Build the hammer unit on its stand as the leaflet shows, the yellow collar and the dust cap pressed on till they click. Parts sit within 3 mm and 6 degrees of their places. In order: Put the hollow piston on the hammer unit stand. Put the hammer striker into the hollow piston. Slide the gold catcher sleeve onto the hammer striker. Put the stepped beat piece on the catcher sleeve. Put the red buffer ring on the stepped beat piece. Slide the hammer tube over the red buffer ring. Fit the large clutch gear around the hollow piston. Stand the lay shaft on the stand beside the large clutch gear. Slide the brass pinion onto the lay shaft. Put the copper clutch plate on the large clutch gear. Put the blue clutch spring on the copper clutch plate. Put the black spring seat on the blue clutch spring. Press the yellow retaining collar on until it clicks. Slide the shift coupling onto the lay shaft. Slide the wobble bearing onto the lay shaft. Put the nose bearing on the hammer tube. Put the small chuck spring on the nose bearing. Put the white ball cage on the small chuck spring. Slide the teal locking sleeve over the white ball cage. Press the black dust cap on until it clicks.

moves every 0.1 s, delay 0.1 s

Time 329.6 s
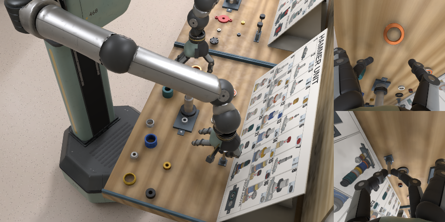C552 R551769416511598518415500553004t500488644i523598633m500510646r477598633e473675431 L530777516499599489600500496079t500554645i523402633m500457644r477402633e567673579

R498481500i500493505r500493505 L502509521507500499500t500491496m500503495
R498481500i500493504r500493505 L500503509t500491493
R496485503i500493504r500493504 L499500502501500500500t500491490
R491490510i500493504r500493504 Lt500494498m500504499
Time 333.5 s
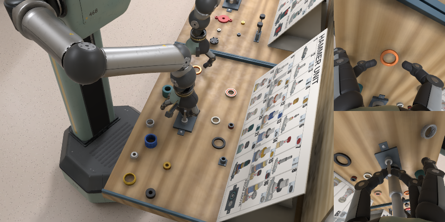C552 R521768457507598519415496553005t500488645i523579645m500511646r477578645e454666413 L532781526500600500600500496054t500537634i523402633m500465635r477402633e567674580

R496489493501498499500t500499500
R493482484503496498500m500500499
R489482474505495496500t500497499m500502499
R486487466507493495500t500493500i500510495m500507500r500510495
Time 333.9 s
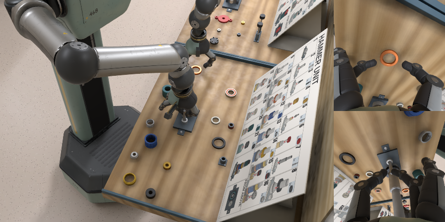C552 R519763452508597522413496550008t500486645i523579645m500512646r477578645e450664411 L532781526500600500600500496054t500537634i523402633m500465635r477402633e567674580

R483497458509491495500t500489500i500514492m500511501r500514492
R483506454510490494500t500489501i500514492m500511501r500514492e467507483
R482516454510490494500i500512492r500513491e477511489
R483522455510490495500t500495500i500510492r500511492
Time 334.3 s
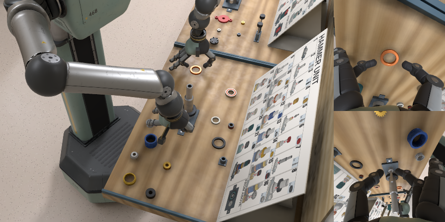C552 R512763433512592536407498537028t500476645i523593637m500523647r477592637e435664402 L532781526500600500600500496054t500537634i523402633m500465635r477402633e567675580

R484526458510491496500i500506495m500502500r500508493
R485526461509492496500r500505496
R488523469507493497500i500504496
R492516480504495498500
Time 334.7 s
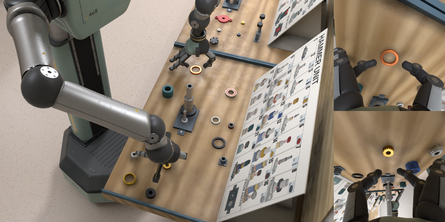C552 R506774415512585551403499524034t500473645i523598633m500525647r477602630e431672400 L532781526500600500600500496054t500537634i523402633m500465635r477402633e567674580

R496508491i500504496
Ri500502498
R499499501500500500500i500505496
hold
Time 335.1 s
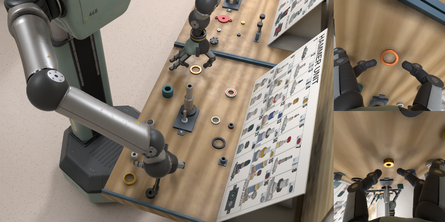C552 R504777412511584553402500521035t500473645i523597634m500525647r477602629e433675400 L532781526500600500600500496054t500537634i523402633m500465635r477402633e567674580

hold
hold
Ri500502498
hold
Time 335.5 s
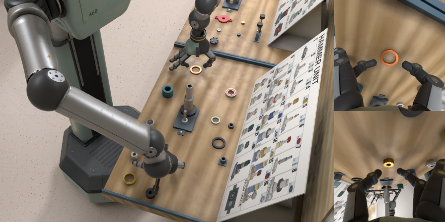C552 R504777411511584553402500521035t500473645i523601630m500525647r477602629e433675400 L532781526500600500600500496054t500537634i523402633m500465635r477402633e567674580

R500499501
Ri500502498
hold
R499499501i500503497
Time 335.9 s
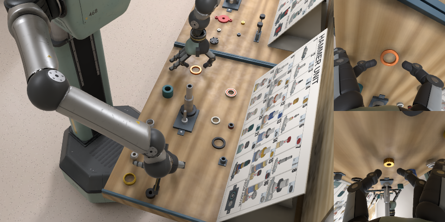C552 R505777412511584553402500521035t500473645i523601631m500525647r477602629e433675400 L532781526500600500600500496054t500537634i523402633m500465635r477402633e567674580

hold
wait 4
R499504499
R498509498
R498510499
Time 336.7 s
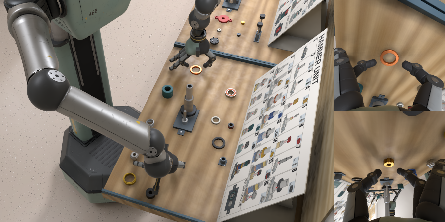C552 R505778411511584553402500521035t500473645i523601631m500525647r477602629e434676400 L532781526500600500600500496054t500537634i523402633m500465635r477402633e567674580

R499509500
R500506500
R499503500
hold
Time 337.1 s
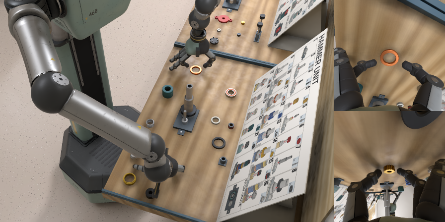C552 R505782411511584553402500521035t500473645i523601631m500525647r477602629e435678401 L532781526500600500600500496054t500537634i523402633m500465635r477402633e567674580

hold
R499500501
hold
Rt500502500i500502498m500498500
R499501501t500505500m500494500
Rt500508500m500491500
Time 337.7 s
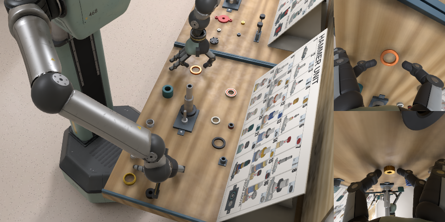C552 R505782411511584553402500521034t500473645i523600631m500525647r477602629e435679401 L532781526500600500600500496054t500537634i523402633m500465635r477402633e567674580

R498502501t500511500m500489500
Rt500511500m500494500
Rt500501500m500498500
R497502501t500504498i500502498m500491496r500499501
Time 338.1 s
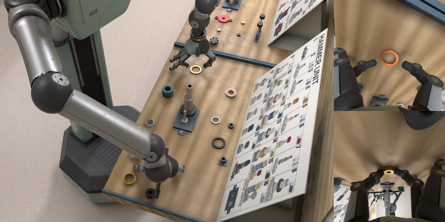C552 R505782411512584553402501521021t500479646i523600632m500517648r477602629e435679401 L532781526500600500600500496054t500537634i523402633m500465635r477402633e567674580

Rt500508496i500499501m500483493r500496503
R498501501t500513495i500495504m500479491r500494505
R499494504i500493505m500482492r500494505
R501486510500501501500t500514495i500493505m500482492r500494505
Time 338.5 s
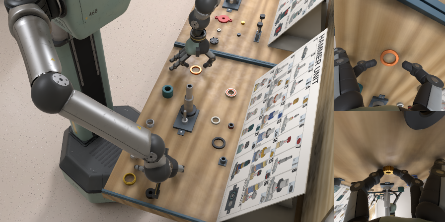C552 R505782411512584553402501521018t500479645i523598633m500515646r477599632e435679401 L532781526500600500600500496054t500537634i523402633m500465635r477402633e567675580

R507477522500503500500t500511496i500493505m500485494r500494505
R511473534500504500500t500503500i500493504m500498500r500493505
R513471541500504500500t500502500i500493504m500499501
R514472543500505500500t500495503i500514489m500509505r500511491
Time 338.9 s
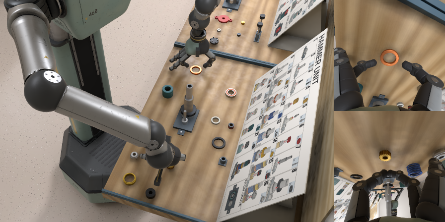C552 R508774420513584553403500524000t500487642i523589640m500503642r477592638e431675400 L532781526500600500600500496054t500537634i523402633m500465635r477402633e567674580

R510482531t500499502
R503494512t500499501i500513490m500503501r500512490
Rt500506498i500500499m500491496r500503498
Rt500501501i500502498m500502501r500502498
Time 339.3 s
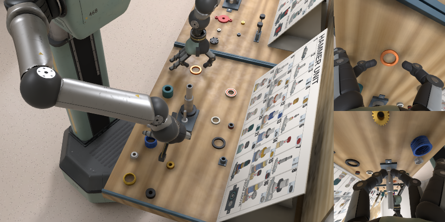C552 R512767432515584552404500529006t500486644i523601631m500510646r477600631e430673399 L532781526500600500600500496054t500537634i523402633m500465635r477402633e567674580

R498501497498500500500t500495501m500510502
R496504491494499501500t500490502i500503498m500515503
R495509483490497503500t500488501m500514501
R494513476487497504500t500489500m500511500
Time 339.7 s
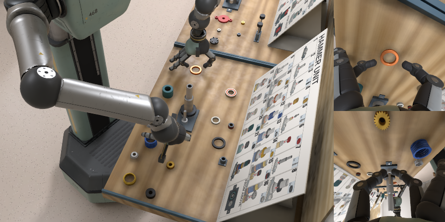C552 R511768430515586549404500528013t500484645i523602629m500514646r477602630e431672400 L532781526500600500600500496054t500537634i523402633m500465635r477402633e567674580

R493514473485497504500
R492515471484496504500
R493512476486497503500
R495508483490498502500
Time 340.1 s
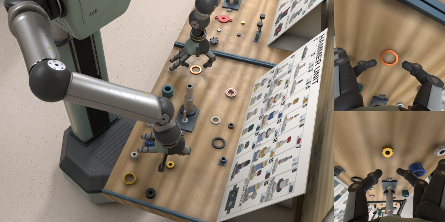C552 R509774418507595530403500523033t500474645i523602629m500525646r477602629e437669402 L532781526500600500600500496054t500537634i523402633m500465635r477402633e567674580

R497504489494498501500
R498502495
R499500500499500500500
hold
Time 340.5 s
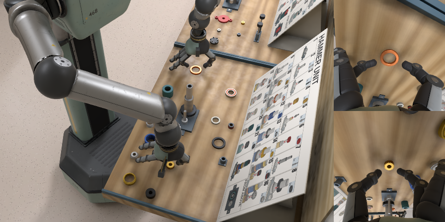C552 R508777413504598521402500521035t500473645i523602629m500525646r477602629e439668403 L532781526500600500600500496054t500537634i523402633m500465635r477402633e567674580

R499499501
R498501500
R498506500
R499509500
